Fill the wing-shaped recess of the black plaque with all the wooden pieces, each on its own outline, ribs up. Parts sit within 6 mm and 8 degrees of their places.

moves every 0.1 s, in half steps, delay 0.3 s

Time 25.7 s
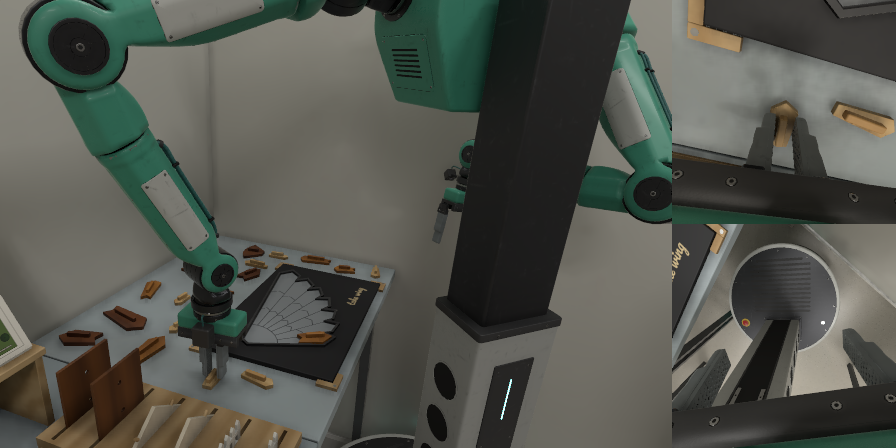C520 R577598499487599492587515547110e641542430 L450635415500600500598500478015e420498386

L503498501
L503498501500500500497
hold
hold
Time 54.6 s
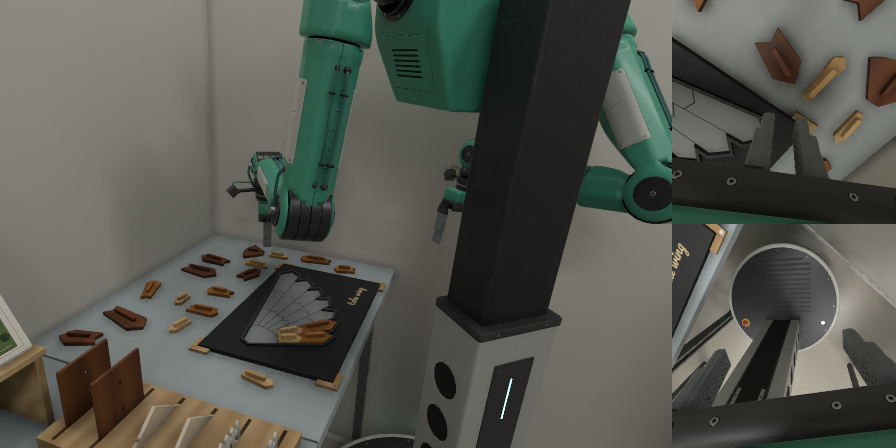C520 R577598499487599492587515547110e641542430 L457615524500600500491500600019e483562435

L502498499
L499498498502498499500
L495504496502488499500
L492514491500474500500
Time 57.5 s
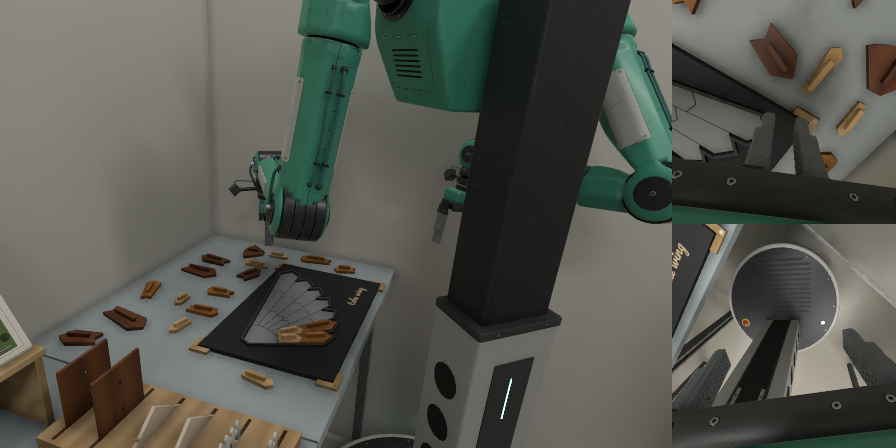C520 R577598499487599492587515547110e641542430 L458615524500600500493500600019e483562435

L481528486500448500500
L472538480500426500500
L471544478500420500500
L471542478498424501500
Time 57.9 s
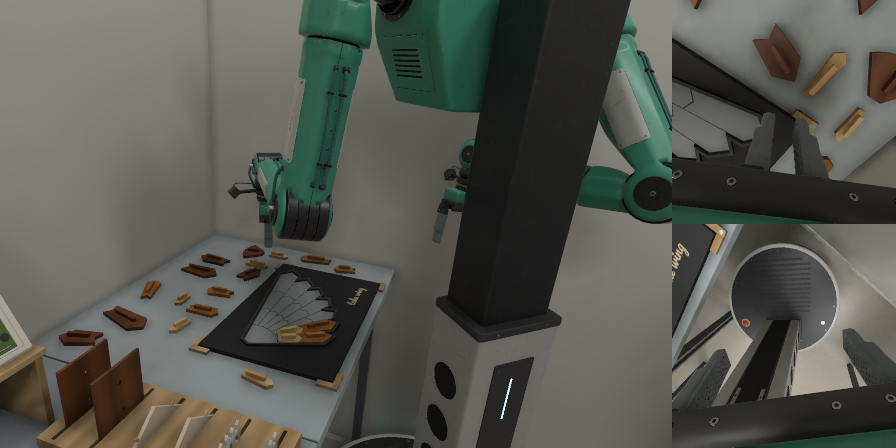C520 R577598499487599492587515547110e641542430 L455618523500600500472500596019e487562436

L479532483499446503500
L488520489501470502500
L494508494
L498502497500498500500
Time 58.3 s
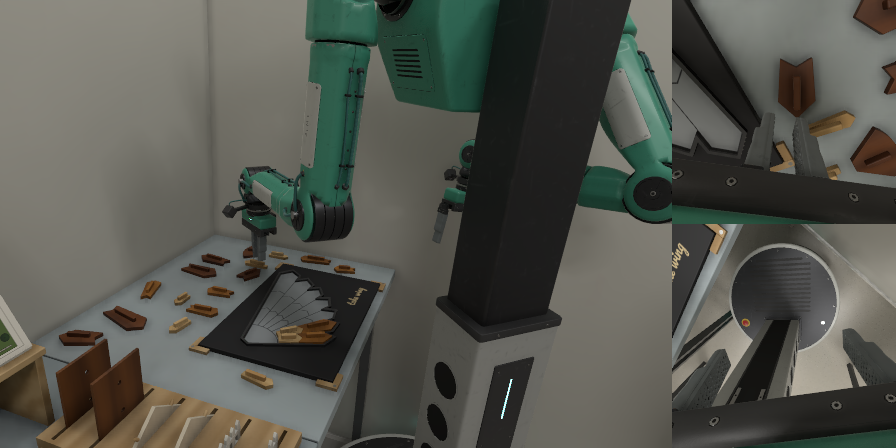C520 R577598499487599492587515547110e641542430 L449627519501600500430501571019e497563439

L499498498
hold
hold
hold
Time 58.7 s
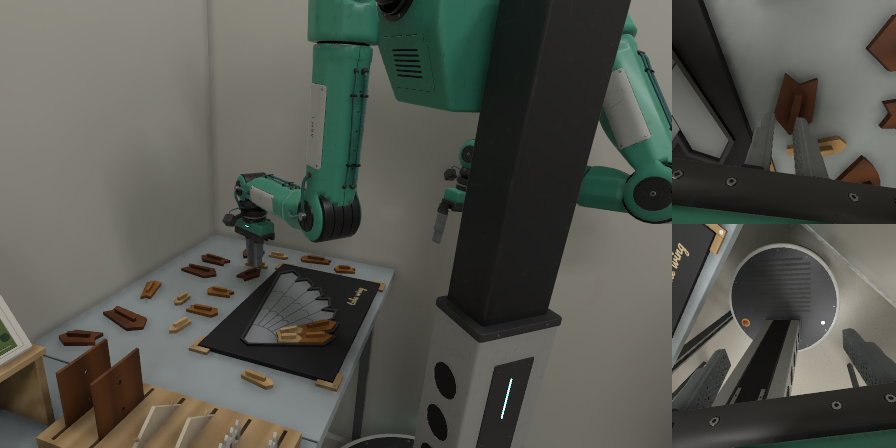C520 R577598499487599492587515547110e641542430 L448629518501600500424500565019e497563440

L506478501500512500500
L512458507500528500500e481500486
L519456511501552502500e466500481
L527464516500572500500e455498479
L532462520500580500500e450496485
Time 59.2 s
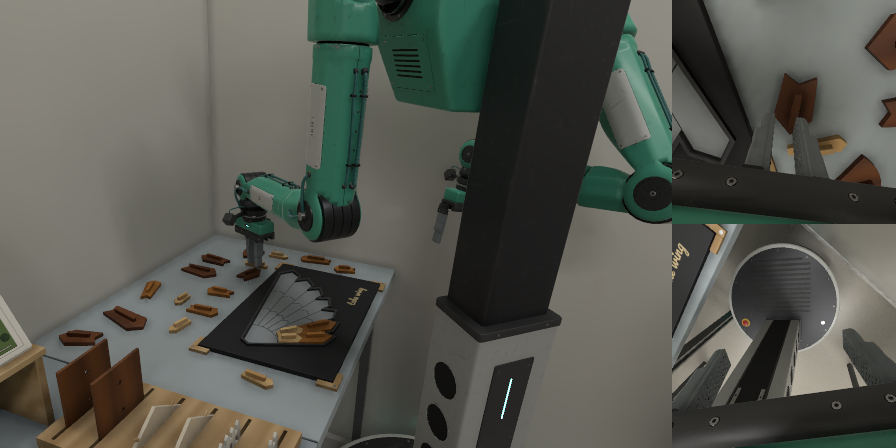C520 R577598499487599492587515547110e641542430 L449626518500600500429500570019e496563438

L532458520502578499500
L525472512501554497500
L517490508499528498500
L508498505500510500500
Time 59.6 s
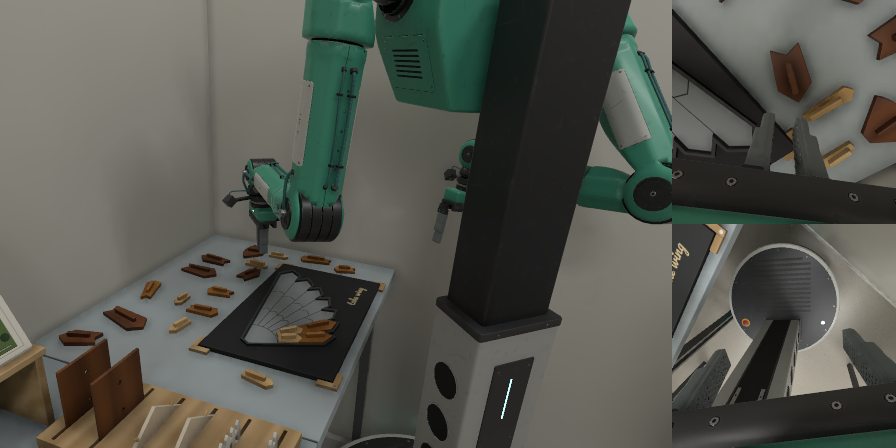C520 R577598499487599492587515547110e641542430 L455617522499600500473500596019e486562435

hold
hold
L495504496500488500500
L487512492500472500500
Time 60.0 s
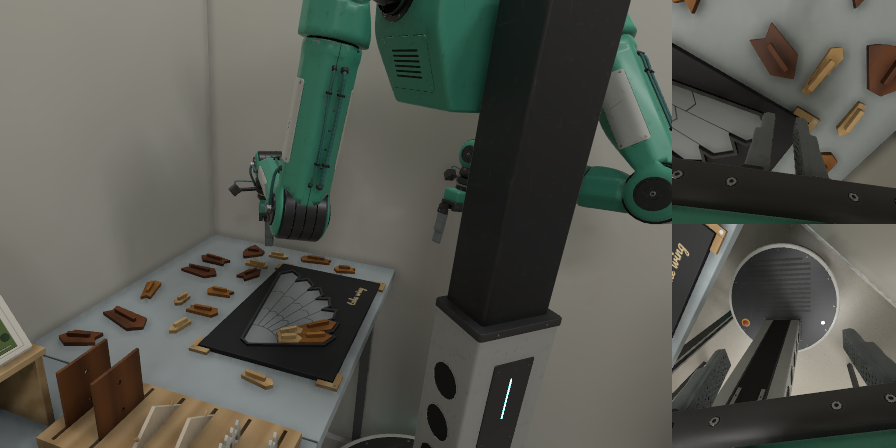C520 R577598499487599492587515547110e641542430 L458615524500600500493500600019e484562435

L474526486500446500500
L464536481500424500500
L460540479500416500500
L460540479498420501500
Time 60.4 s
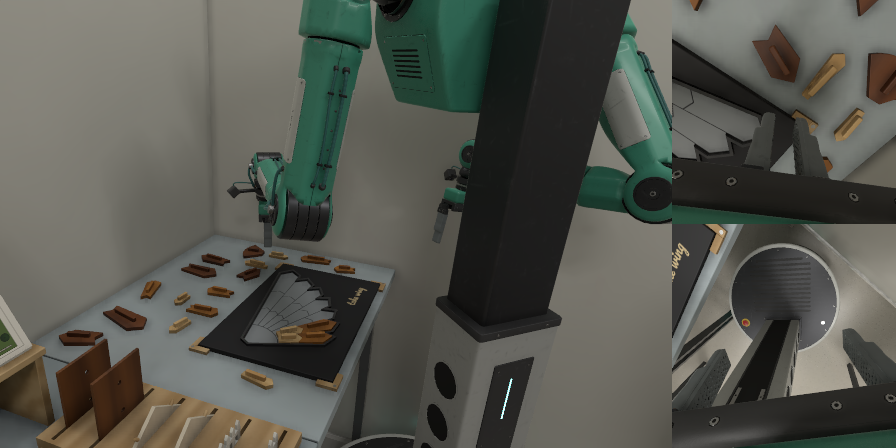C520 R577598499487599492587515547110e641542430 L454618523500600500472500596019e487563436

L470530484499444503500e517500515
L482518490501470502500
L490506495
L498500497500498500500
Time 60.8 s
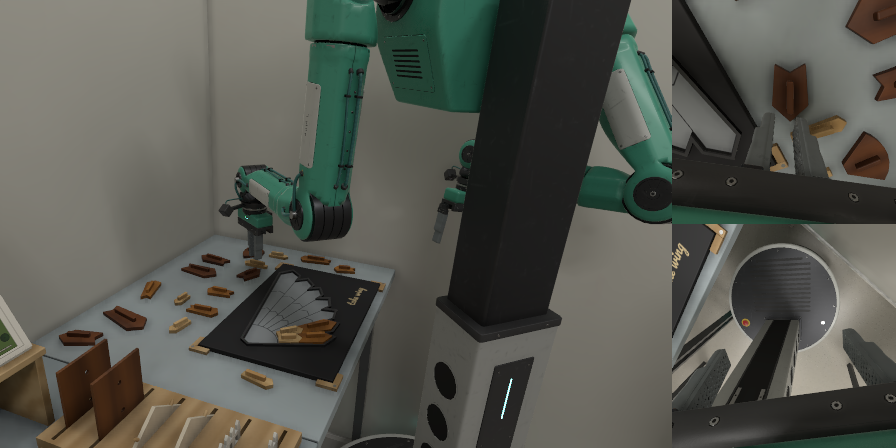C520 R577598499487599492587515547110e641542430 L447626519501600500428501570019e495563440

hold
hold
L499514498
L495530496500504500500
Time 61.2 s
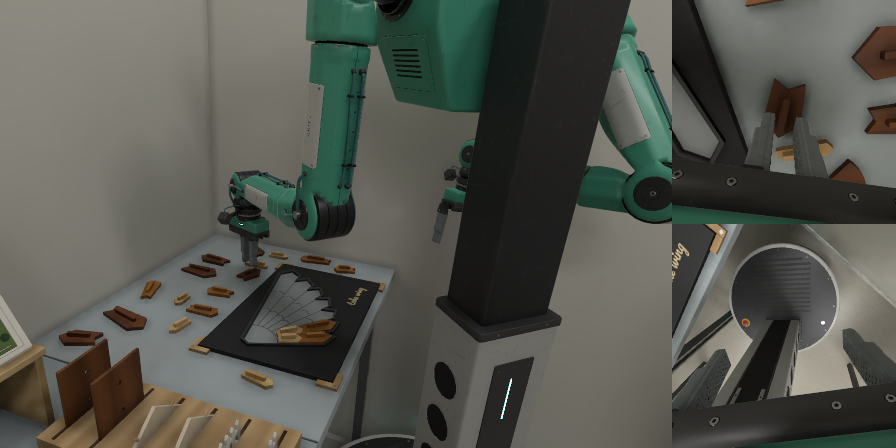C520 R577598499487599492587515547110e641542430 L445627518500600500423500563019e495563440

L497536495
L501528497
L502516499
hold
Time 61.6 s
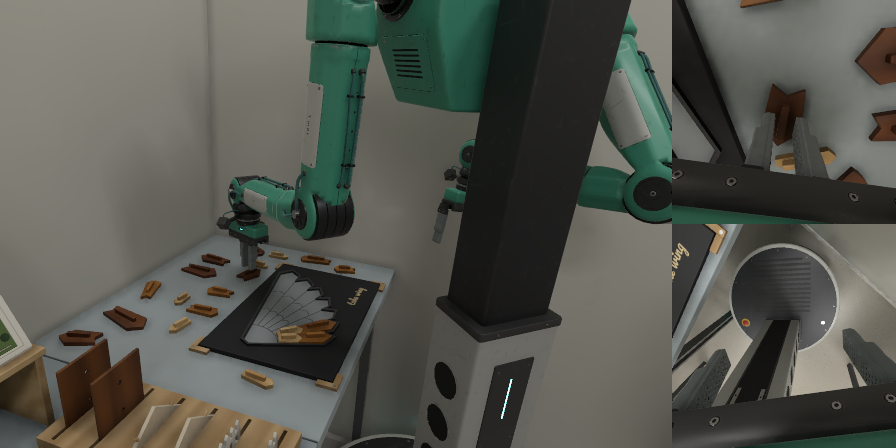C520 R577598499487599492587515547110e641542430 L444633518500600500424500565019e494563441

hold
L502498499501500502481
hold
L502498499500500500500
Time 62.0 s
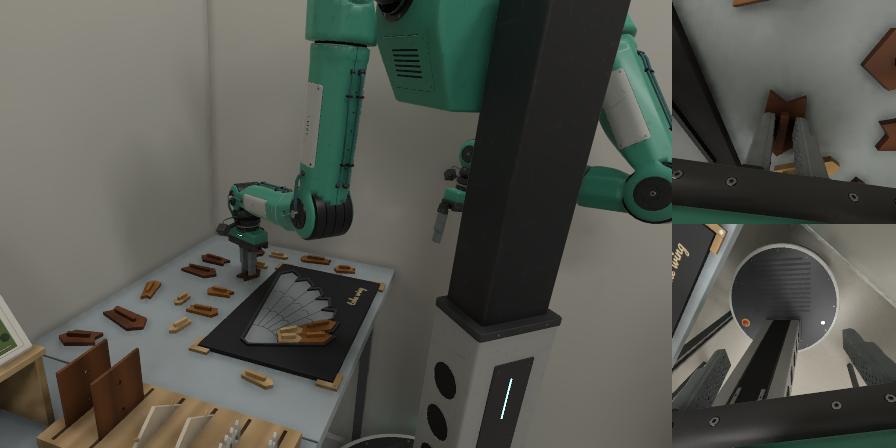C520 R577598499487599492587515547110e641542430 L444635518500600500424500565019e494563441

hold
hold
hold
L501482497500500500506
L502464496
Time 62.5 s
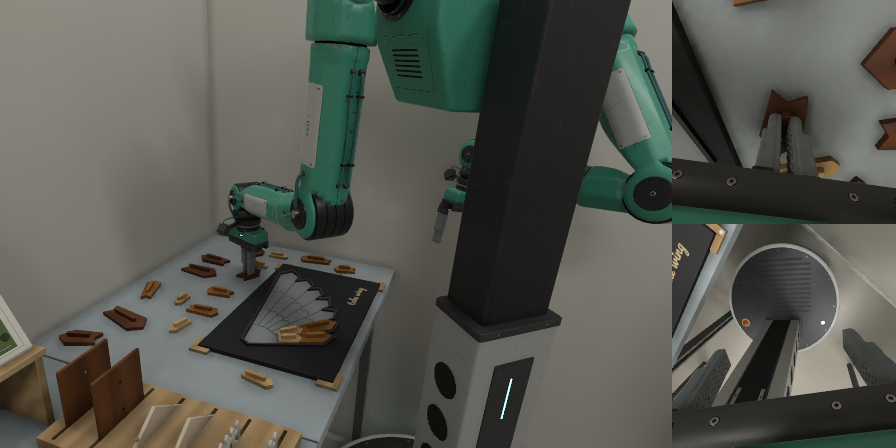C520 R577598499487599492587515547110e641542430 L444635518500600500424500565007e494563441

L509454492
L518452481500502500500
L535458463500506500500
L551470447500508500500e533498438
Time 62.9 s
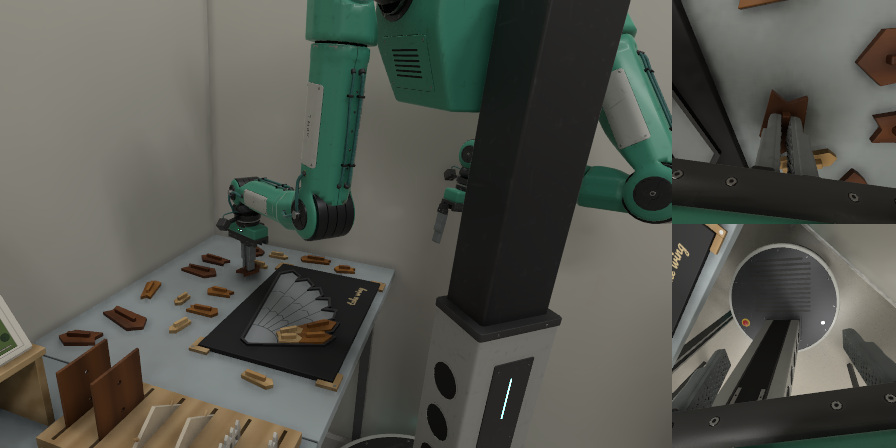C520 R577598499487599492587515547110e641542430 L445629517500600500424500565007e495563440

L565484431500508500500e542494422
L573494421500510500500
L579500417500510500500
L579500417500510500500
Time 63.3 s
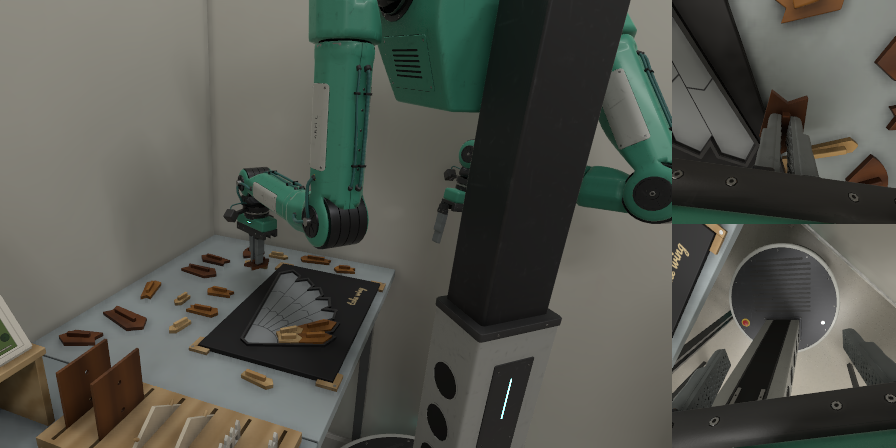C520 R577598499487599492587515547110e641542430 L456622505500600501428499569007e502562427

L581500419499510498500e552468411
L578500418499510498500e546462413
L578500418500510500500e548456413
L578500418500510500500e549452418
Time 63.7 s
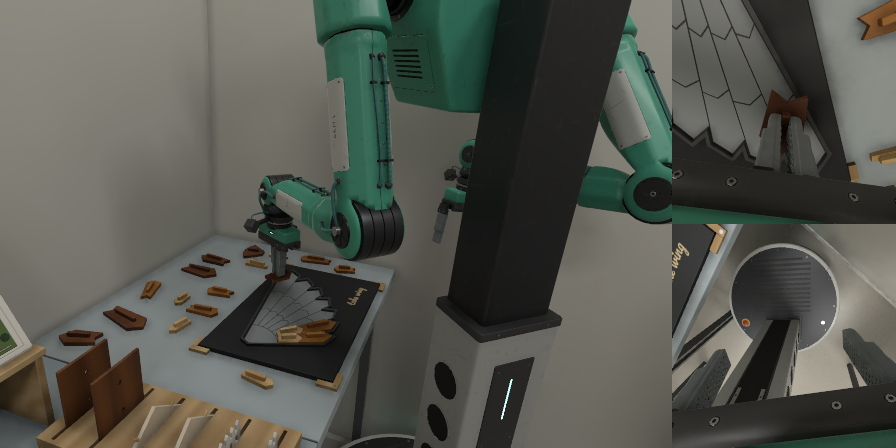C520 R577598499487599492587515547110e641542430 L472622490500600501433500574007e515557408

L570504428500510500500e541454430
L557510441500508500500e532458446
L539520458e520472465
L526524474499502498500
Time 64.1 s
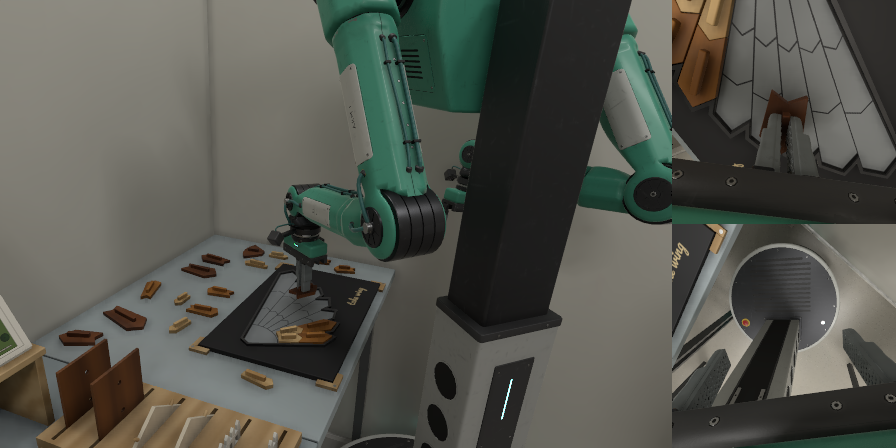C520 R577598499487599492587515547110e641542430 L489623472500600501439499579007e525547391

L511518488
hold
L500500500
hold
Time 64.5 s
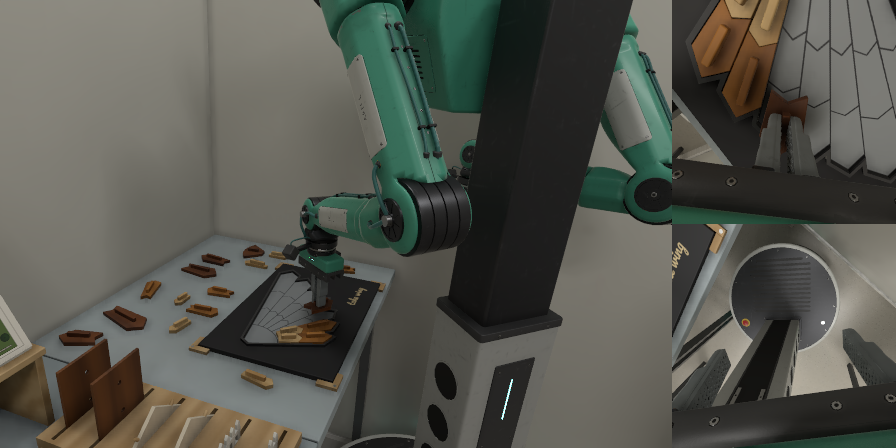C520 R577598499487599492587515547110e641542430 L494627467500600500440500580007e528543386

hold
hold
L498500501
L497500502
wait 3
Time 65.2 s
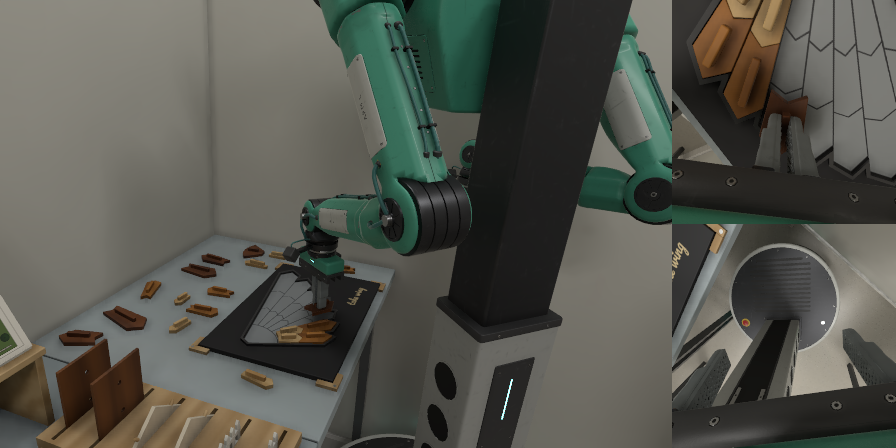C520 R577598499487599492587515547110e641542430 L494627467500600500440500580007e528543386

L501508497
L499516496
L499518498
L500516500
L506510501500502500500
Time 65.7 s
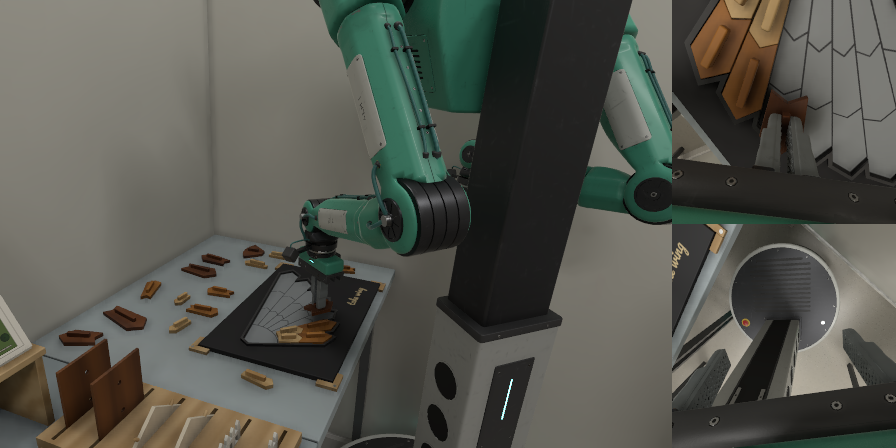C520 R577598499487599492587515547110e641542430 L494628467500600500440500580007e528544386

L508504502
L507502503
L503504501
hold
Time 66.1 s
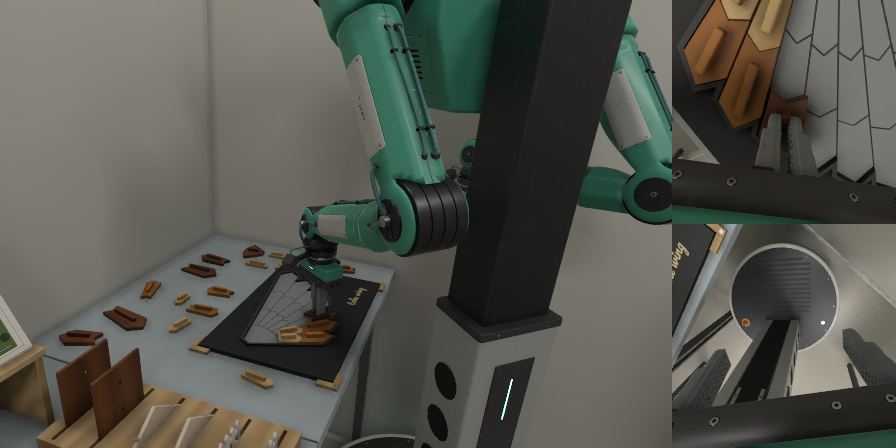C520 R577598499487599492587515547110e641542430 L494631467500600500441500581007e528544387

hold
hold
L501500502500500500510
L501500502500500500504
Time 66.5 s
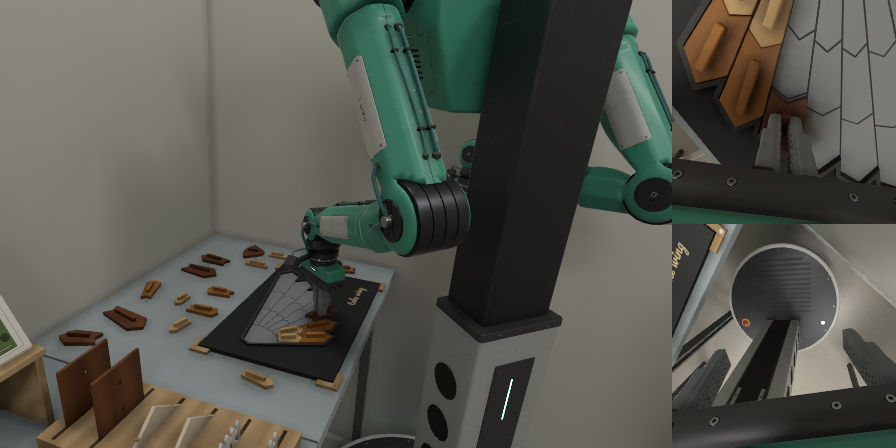C520 R577598499487599492587515547110e641542430 L495632467500600500441500581007e528544387

L500498500
L500486500
L499470503
L500458512500504500500
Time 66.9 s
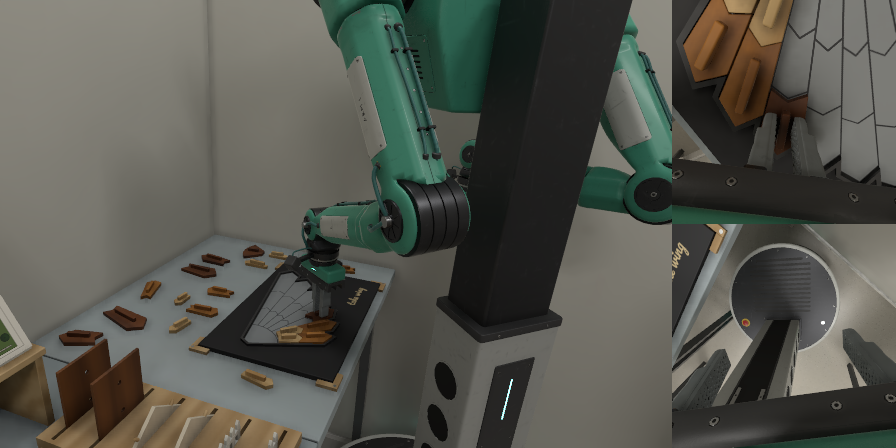C520 R577598499487599492587515547110e641542430 L495632467500600500441500581011e528544387

L505456523500508500500
L512470547500514500500e487516520
L517488570500520500508e477532541
L518498589500526500500
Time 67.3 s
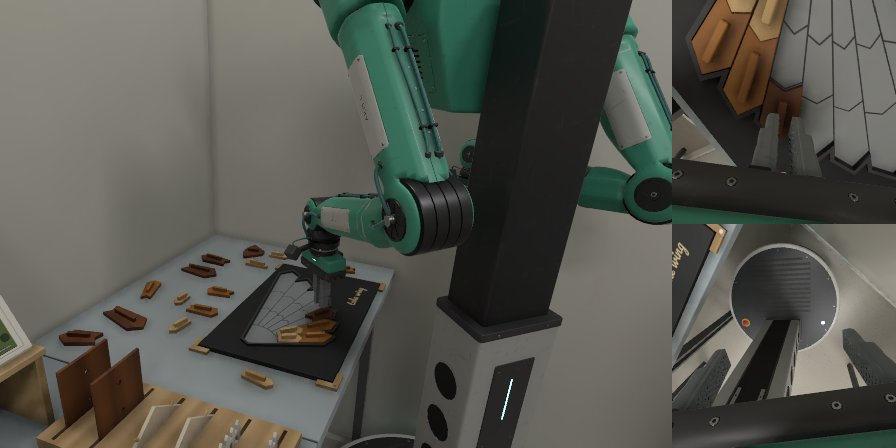C520 R577598499487599492587515547110e641542430 L495624469500600500443500582011e529544387

L521500601500530500500
L523498609500532500500
L525498608500532500500
L525498608502532499500e468536590
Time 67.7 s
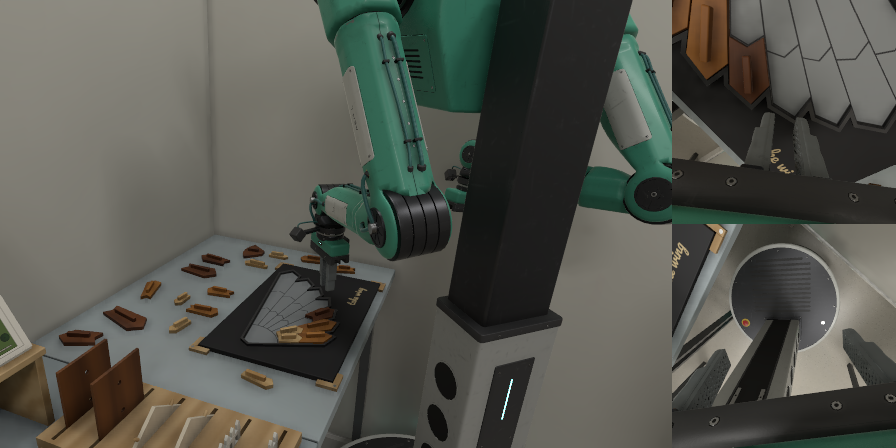C520 R577598499487599492587515547110e641542430 L500623489500600500461500592019e524552399

L525498608502532499500e468530593
L524498606500532500500e473524597
L525498603500530500500
L521504591502528499500
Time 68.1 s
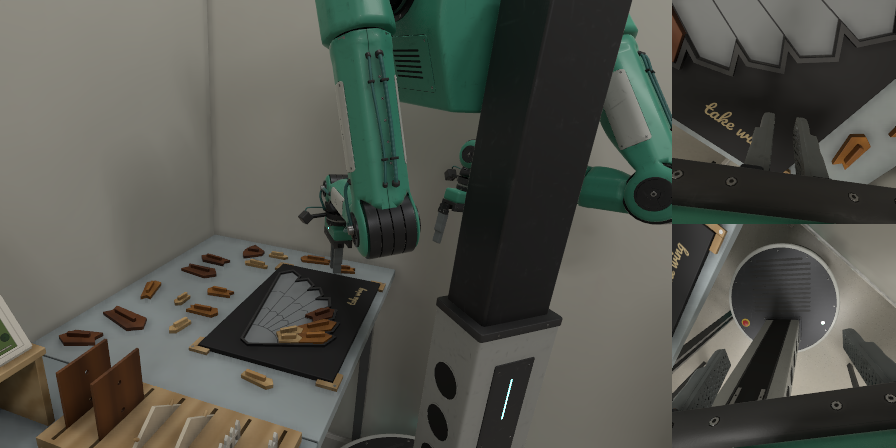C520 R577598499487599492587515547110e641542430 L505623513500600500484500599019e518559419

L519512576502524499500
L513520553502516499500
L509522532502508499500
L503516512
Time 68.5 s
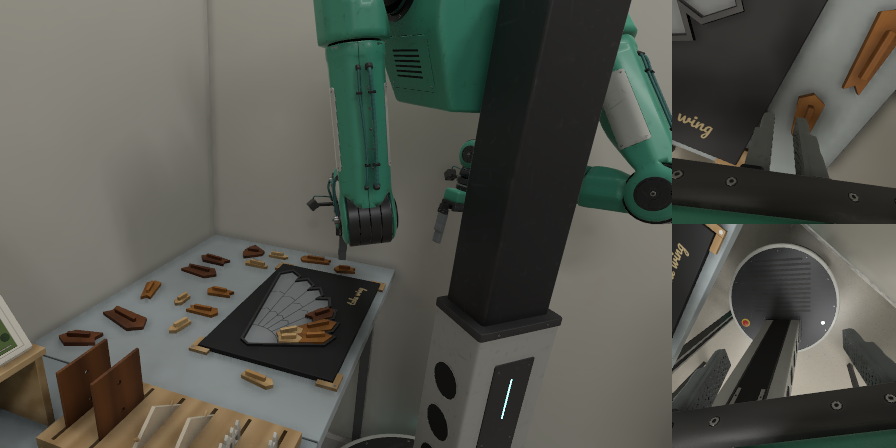C520 R577598499487599492587515547110e641542430 L509624530500600500502500600019e514562438

hold
hold
hold
hold
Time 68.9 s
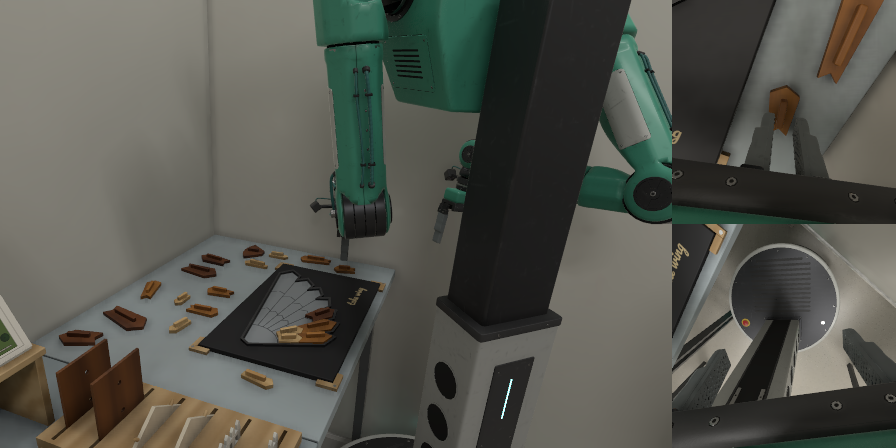C520 R577598499487599492587515547110e641542430 L510628534500600500506500600019e513562443

hold
L501498497
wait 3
L496516498500502500500
L494532499500504500500
L496536498
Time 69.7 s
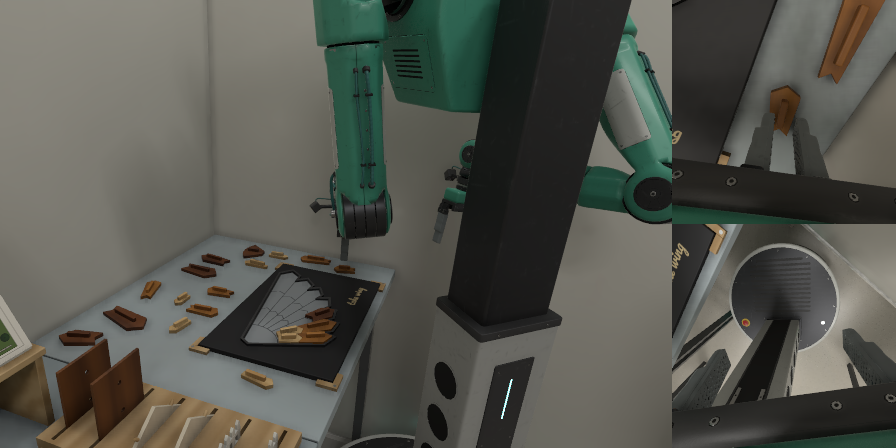C520 R577598499487599492587515547110e641542430 L510628534500600500505500600019e513562442

L499528498
L501516497
L501506497
hold
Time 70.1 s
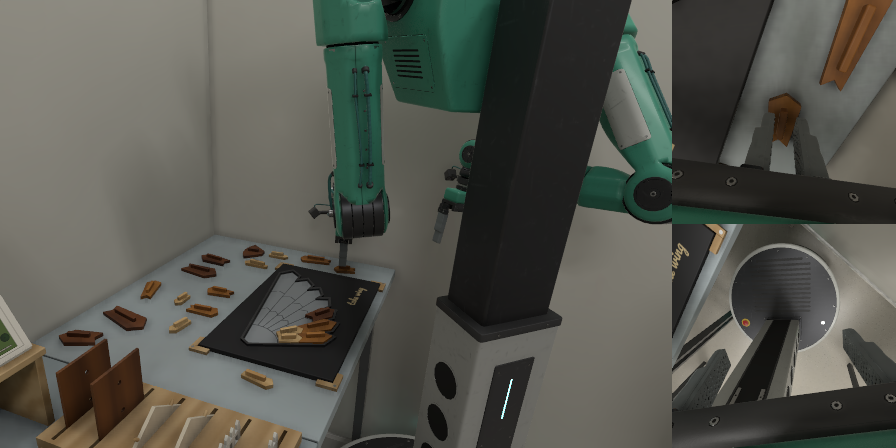C520 R577598499487599492587515547110e641542430 L509634534500600500507500600019e512562443

L499498498500500500481
hold
hold
hold
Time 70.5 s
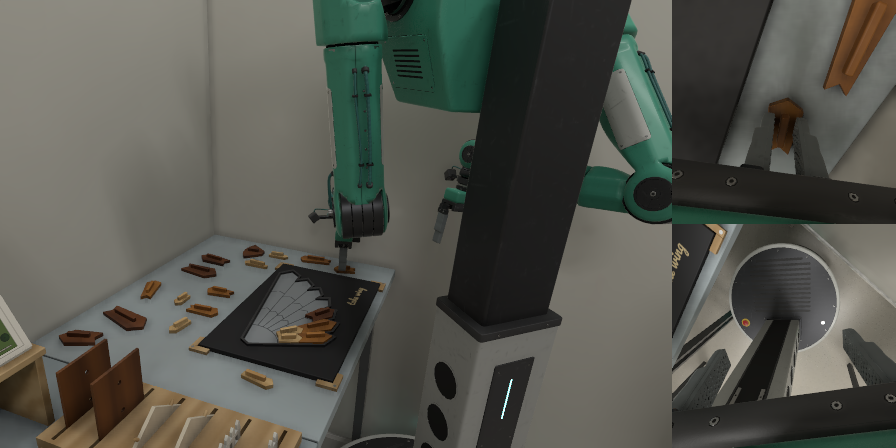C520 R577598499487599492587515547110e641542430 L509635534500600500507500600019e512562443

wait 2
L502482499500500500506
L501466497500502500500
L497454488500510500500e487502484
L491452475500522500500
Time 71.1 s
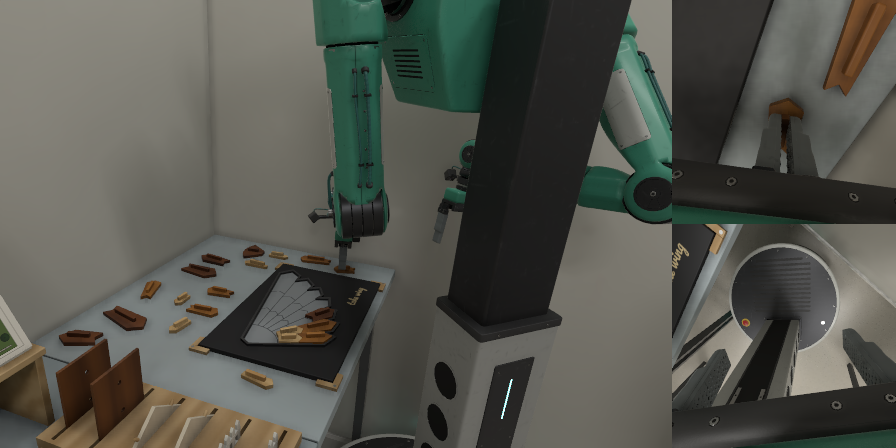C520 R577598499487599492587515547110e641542430 L509635534500600500507500600007e512562443

L483458456500542500500
L476470437500562500500
L469484415500580500500
L465496403499590498500e389490415
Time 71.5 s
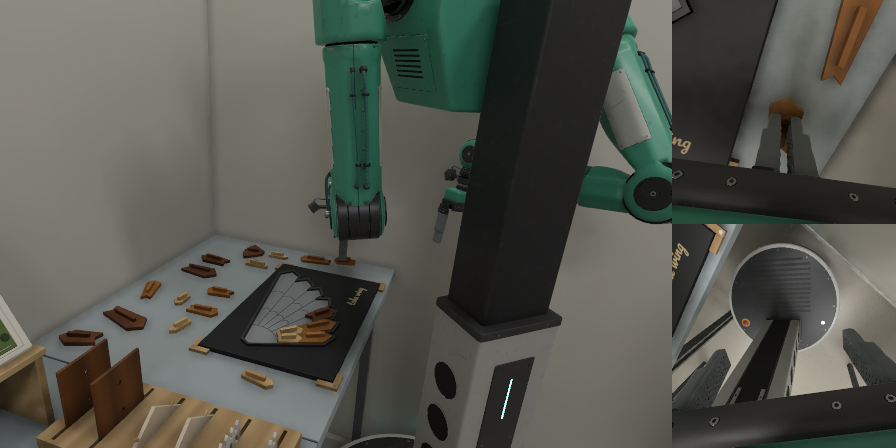C520 R577598499487599492587515547110e641542430 L507625529500600500524500597007e507563437

L463502395499594498500e378478415
L464500397499594498500e376466421
L462500398500596500500
L465500399500596500500
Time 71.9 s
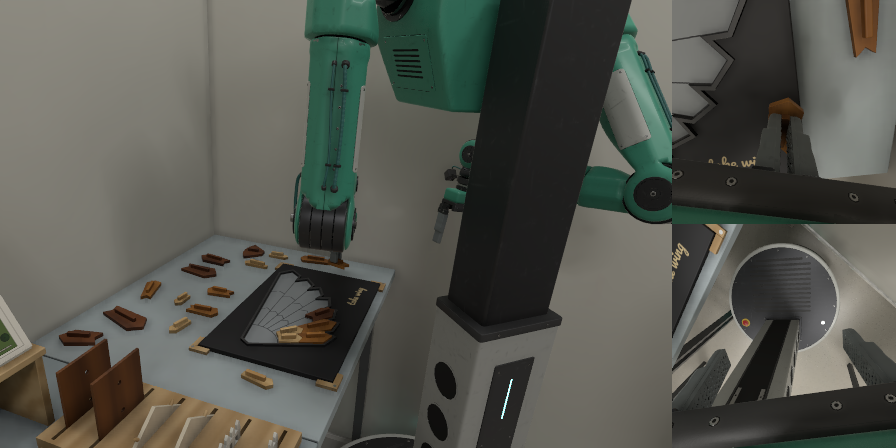C520 R577598499487599492587515547110e641542430 L502623513500600500571500570007e486561419

L465500399499596498500
L466500400499594498500
L463500400500594500500
L467500402500592500500
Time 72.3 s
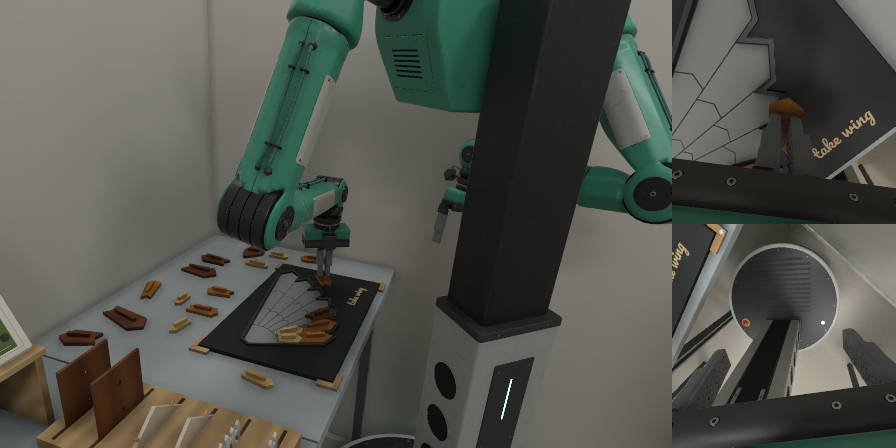C520 R577598499487599492587515547110e641542430 L494623488500600500600500497007e460549405

L469504413498582501500
L475510425498570501500
L483518449500546500500
L491524468500524500500
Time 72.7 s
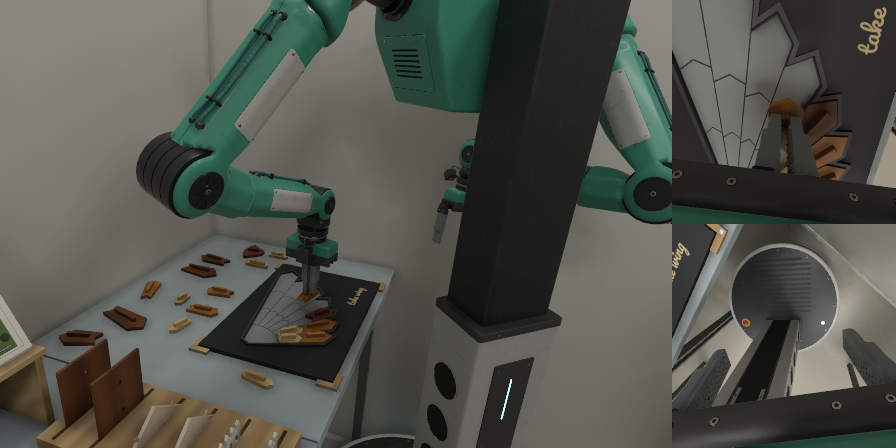C520 R577598499487599492587515547110e641542430 L488623470500600500581500441007e439533398

L496516486500510500500
hold
hold
hold
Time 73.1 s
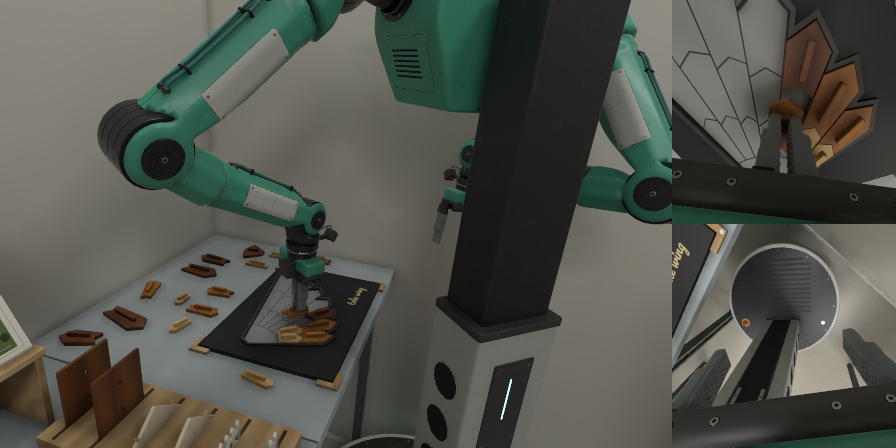C520 R577598499487599492587515547110e641542430 L484627460500600500560500420007e434528397

L503500501
L504500499
L509502499
L515506497
L513508498
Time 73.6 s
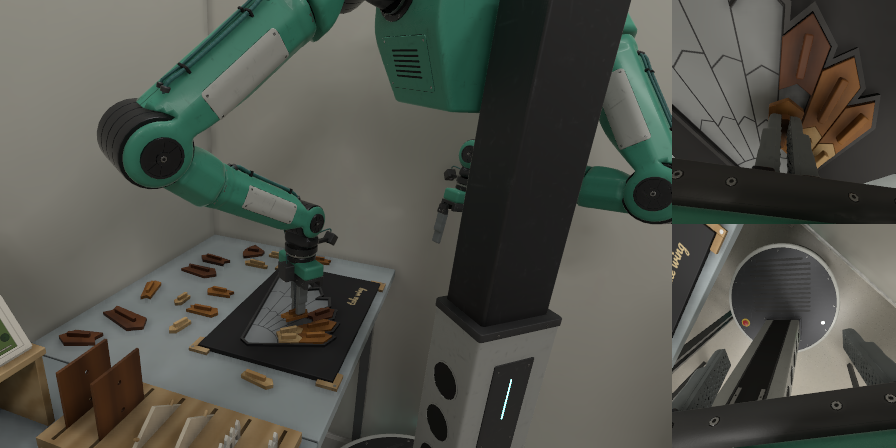C520 R577598499487599492587515547110e641542430 L484627460500600500559500420007e434528397

L506508501
L500510500
L502512499
L506510501
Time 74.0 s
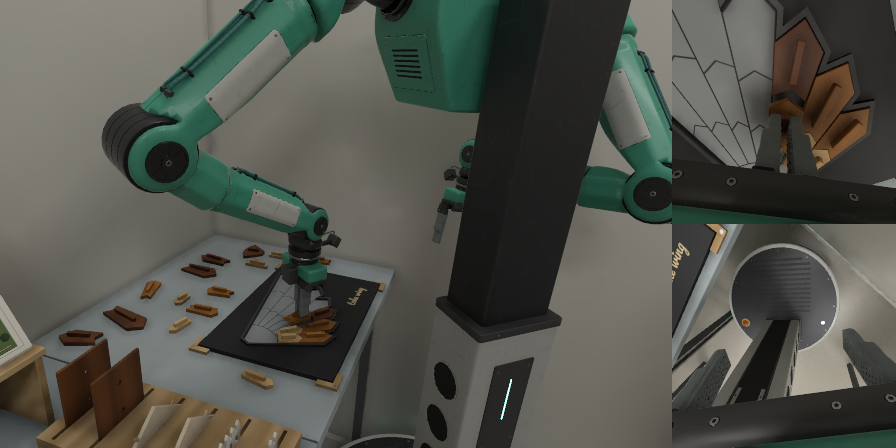C520 R577598499487599492587515547110e641542430 L486629459500600500560500420007e436530397

L511504502
L508502502
L504504499
hold
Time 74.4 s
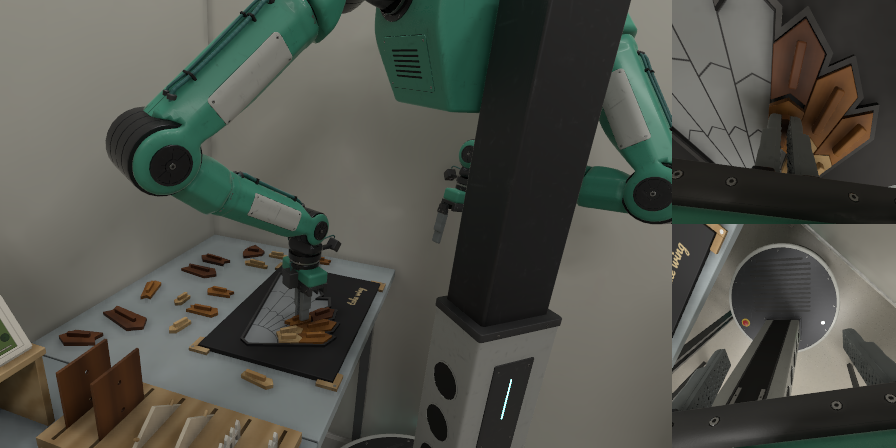C520 R577598499487599492587515547110e641542430 L487631459500600500560500420007e437531397

hold
hold
hold
hold
